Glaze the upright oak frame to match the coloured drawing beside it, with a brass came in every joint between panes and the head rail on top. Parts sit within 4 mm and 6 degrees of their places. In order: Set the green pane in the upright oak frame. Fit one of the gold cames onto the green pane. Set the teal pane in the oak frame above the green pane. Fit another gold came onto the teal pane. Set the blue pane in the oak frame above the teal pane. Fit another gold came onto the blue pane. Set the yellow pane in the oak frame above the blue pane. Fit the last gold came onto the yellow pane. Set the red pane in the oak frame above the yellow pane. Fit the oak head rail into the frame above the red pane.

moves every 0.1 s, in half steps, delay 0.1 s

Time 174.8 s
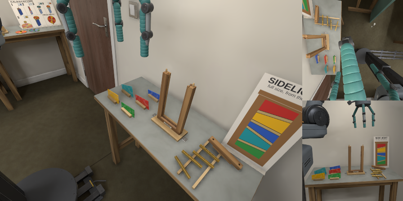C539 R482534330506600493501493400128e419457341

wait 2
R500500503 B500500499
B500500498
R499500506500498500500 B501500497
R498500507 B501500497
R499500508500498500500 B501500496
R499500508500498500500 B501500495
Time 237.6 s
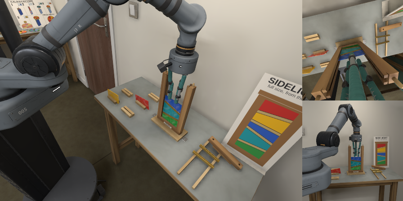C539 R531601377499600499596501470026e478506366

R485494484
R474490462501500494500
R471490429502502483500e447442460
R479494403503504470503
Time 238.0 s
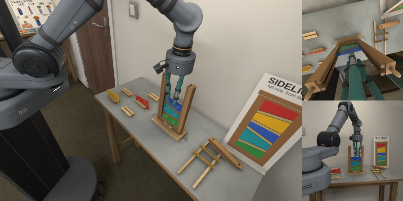C539 R528600372503600500595497470026e475502363

R510508394502504463500
R543524395498506461500
R575538410499506468500
R595546433502506479500
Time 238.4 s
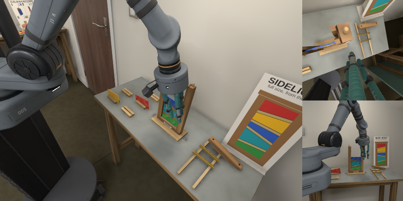C539 R532603349529596500590472466029e465493351

R606552455504506489500
R608558471507504492500
R598564486510502493500
R583566497508500494500
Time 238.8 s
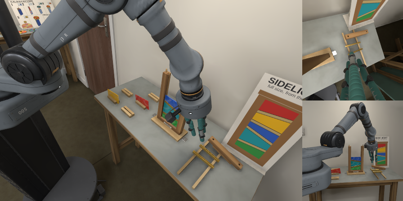C539 R555615340536593503586467462029e480506342

R560554503504500495500
R536540508
R515522506
R505508504
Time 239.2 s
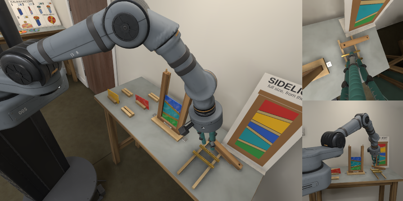C539 R565625340538592505586467460029e490521339

hold
R501500502
hold
hold
R502516499502500499500
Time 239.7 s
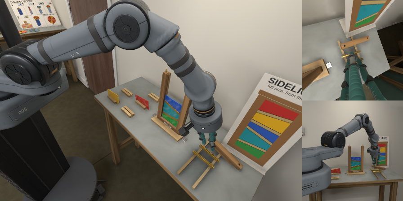C539 R566626340539592505585466460029e490522340

R503534498
R505546496
R506548498500502500500
R506544501
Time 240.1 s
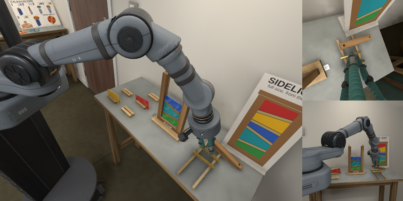C539 R567633340539592506585466460029e492527339

R510536503
R511528502
R510524500500500497481
R507514500
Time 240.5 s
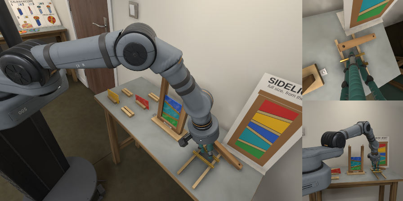C539 R569641340539592505585466459029e494534339

R503506500
R501500502500500500500
hold
hold
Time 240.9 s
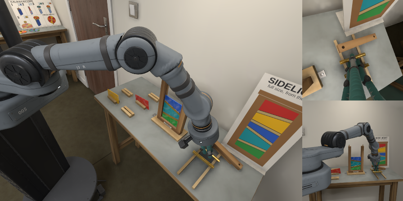C539 R569642340540592505585466460015e495537339

hold
R500500500500500500495
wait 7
R499484498
R494466495
R479448488500502500500
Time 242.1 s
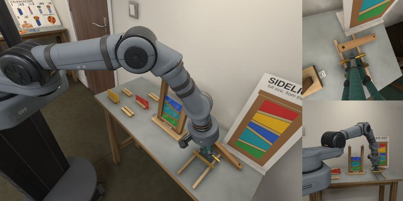C539 R569641340540591505585465459014e494535339

R462438486499502498500
R444426492498506494500
R428418504500510493500
R418420524501512494500
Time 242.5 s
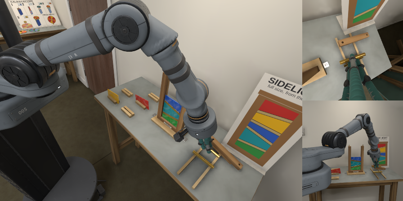C539 R562628338543590504582462458014e488519337

R415430540503512498500
R414440555507510502500
R414448565512508509500
R416456571514508512500
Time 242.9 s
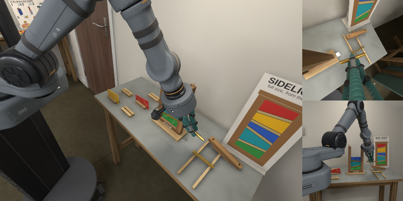C539 R543611346547588502577460450014e473499343

R422460579516508511500
R433466581512506509500
R446474578506504508500
R468484564502504506500
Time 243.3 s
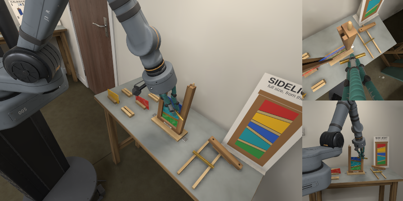C539 R527602362542591508576471442014e459489352

R486494548
R495500524501500502500
R499500506
hold
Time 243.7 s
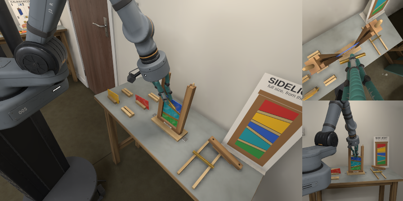C539 R522599372539592509576473440014e455487361

hold
hold
hold
R509502508
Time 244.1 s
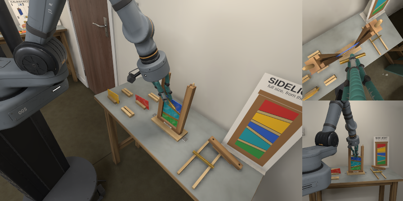C539 R522599372539592509576474440014e455487360

R518502517
R521504522498500501500
R523504520497498500500
R519504518497496500500
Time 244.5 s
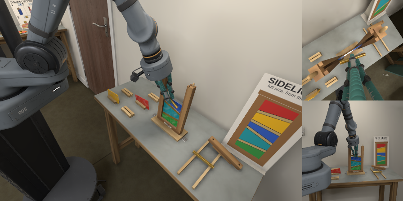C539 R525600375539592509576474441014e457488363

R516504515496492498500
R510504507494482495500
R504502502491472492500
R500502497492470489500
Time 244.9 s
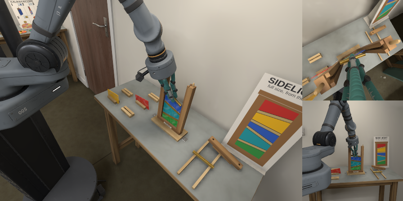C539 R529601378539592509580471447014e460490365

R498502497493474490500
R499506498496484495500
R501508502
R504506502
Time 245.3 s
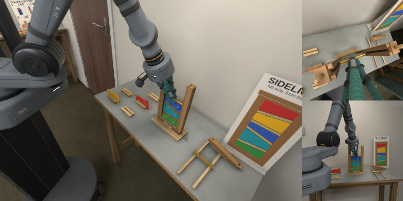C539 R528602378543589511586463465014e460490361

R505504504
R505502506
R505500506
R505502506500500500500
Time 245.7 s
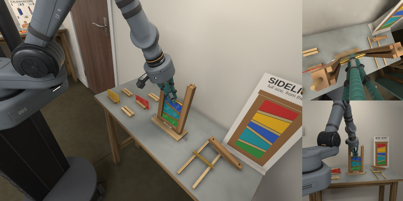C539 R529603378543590512586463465014e462491361

R504504505
R505504504
hold
hold
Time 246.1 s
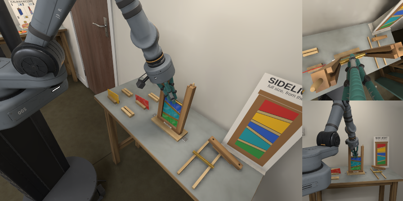C539 R529603378543590511586463465014e462491362

R505502506496500505500
R505500506491500512500
R502498506487500512500e499510551
R502500506485500514500
